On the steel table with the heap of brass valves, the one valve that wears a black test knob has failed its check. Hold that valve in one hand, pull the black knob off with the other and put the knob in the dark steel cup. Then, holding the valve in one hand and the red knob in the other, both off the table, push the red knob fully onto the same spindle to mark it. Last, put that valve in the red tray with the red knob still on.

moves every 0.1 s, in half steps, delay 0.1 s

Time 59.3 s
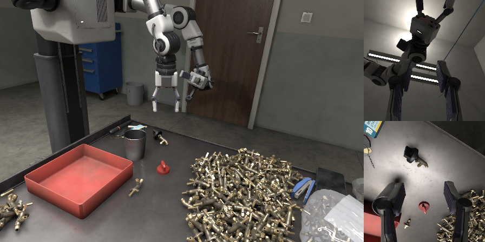C525 R491579447503600503600497495063e451457463 L510558483459466415585521451040e501506547

R484508514507564501500
R486508513507564501500
R486510513507564501500
R486510513507564501500
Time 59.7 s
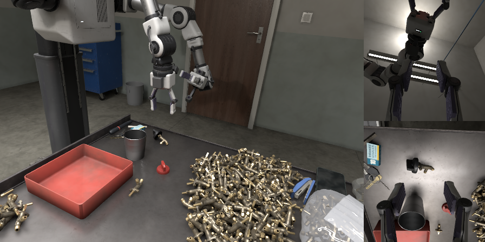C525 R488580450505600506588499453062e451457463 L510558483459466415585521451040e501506547

R486512513507564501500
R486512513507564501500
R488514512508562503500
R488514512508564503500
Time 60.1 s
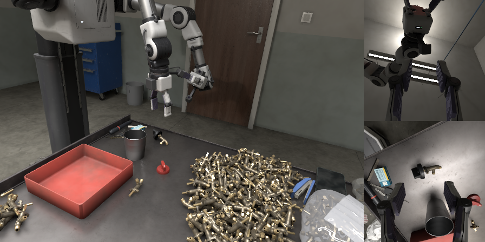C525 R486583452507599508561502421062e451458463 L510558483459466415585521451040e501506547

R487516510508564503500
R489516509508564503500
R491516509511564504500
R493518508511564504500
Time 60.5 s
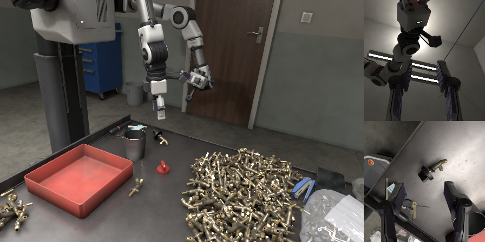C525 R485586454508599510522508403062e452460463 L510558483459466415585521451040e501506547

R492518506511564504500
R494518505509564505500
R494518505509562505500
R494520505510562507500
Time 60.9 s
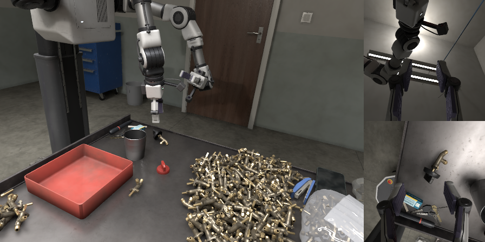C525 R484590455510599513479515403062e453463461 L510558483459466415585521451040e501506547

R495518504511558506500
R496516502509552505500
R496512502506540504500
R496508502503528503500
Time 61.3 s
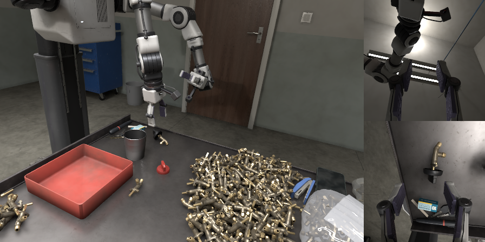C525 R483594455512598515445519419062e453466459 L510558483459466415585521451040e501506547

R496502502503514501500
R496500502
hold
hold
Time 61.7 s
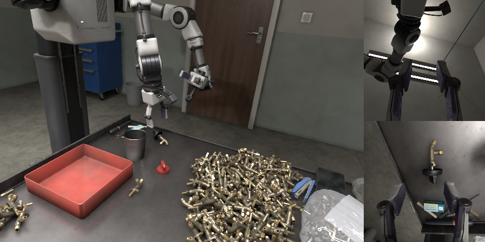C525 R483595455512598516437520425063e453467459 L510558483459466415585521451040e501506547

R497510497
R498522495
R499540492499500498500
R499550492
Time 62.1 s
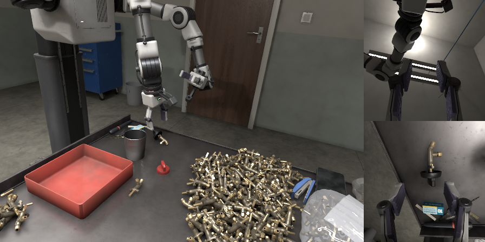C525 R484598454512598516437520425062e454470457 L510558483459466415585521451040e501506547

R498552496
R497544499
R496530502
R496520502
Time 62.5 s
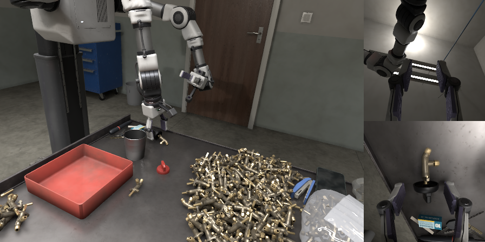C525 R484608454512598516437520425063e455479455 L510558483459466415585521451040e501506547

hold
R496504502
hold
hold
hold
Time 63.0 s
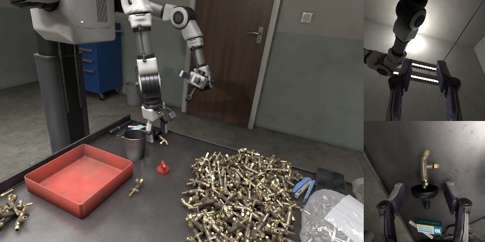C525 R484609454513598515437520425063e455480455 L510558483459466415585521451040e501506547

hold
hold
R495496502
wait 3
R496500502502500499460
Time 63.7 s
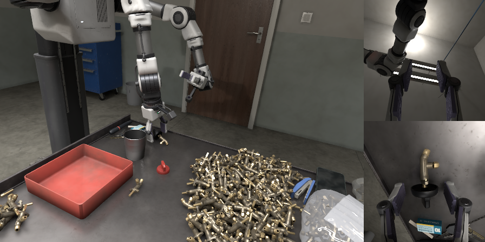C525 R484609454513598515437520425062e455480455 L510558483459466415585521451040e501506547

R496500502500498500460
R496498502500500500460
R496498502500500500460
R495498502500500500490
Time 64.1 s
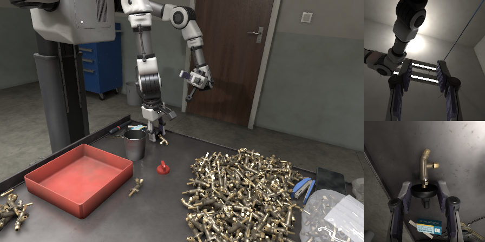C525 R484609454512598516438520425039e455480455 L510558483459466415585521451040e501506547

R496498502499500498490
R496498502499500498490
hold
hold
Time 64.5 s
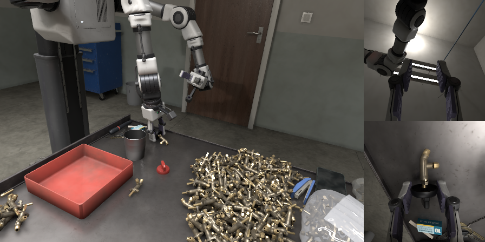C525 R484609454513598516438520424039e455480455 L510558483459466415585521451040e501506547

hold
R495494502
R495480502
R496460502500498500500
R496432502498492501500
R496412500497480497500
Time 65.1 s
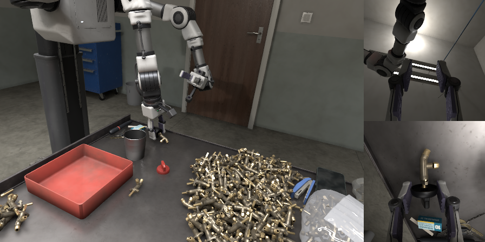C525 R484604454513598516438520424039e454474456 L510558483459466415585521451040e501506547

R497408499492462497500
R498420501489448496500
R502430499488440497500 L497496497503502507500
R504432498488438497500 L495494494508506514500
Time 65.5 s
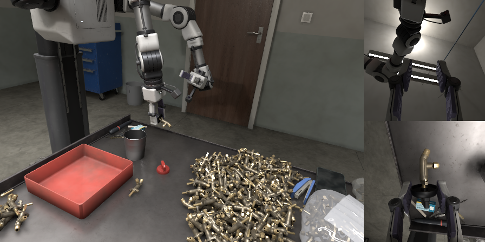C525 R484588453511598513461516410039e451460461 L510558483459466415584521451040e501506547

R505432498488436499500 L492492486514510527500
R507434497490438498500 L487490482518514536500
R511434495490436498500 L486486478523516542500
R511434495490436498500 L487484475525516546500
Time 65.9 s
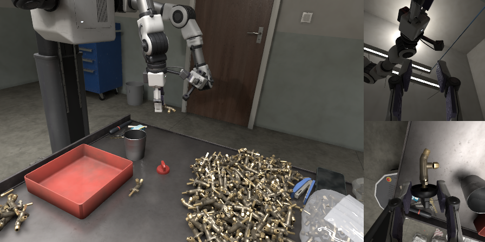C525 R486575453508599510502510400039e448450465 L509557480459467415575541448040e500503544

R513434494490436498500 L486484473527518549500
R513436494491438500500 L486488473527518549500
R515436493492438501500 L487486475527518549500
R515436493492438501500 L487484475526518548500
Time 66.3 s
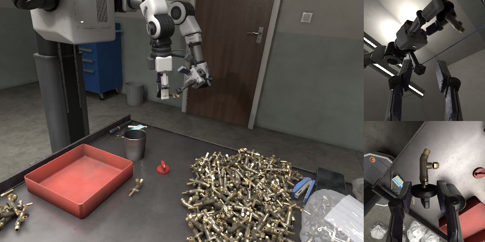C525 R489563451505600506543503410039e445443469 L507554475459469414550571451040e498500541

R516434493492436501500 L485486476525518546500
R515436493492438501500 L488488477523516542500
R513440494492442501500 L490488483519514537500
R511446495495450502500 L492490486516510530500
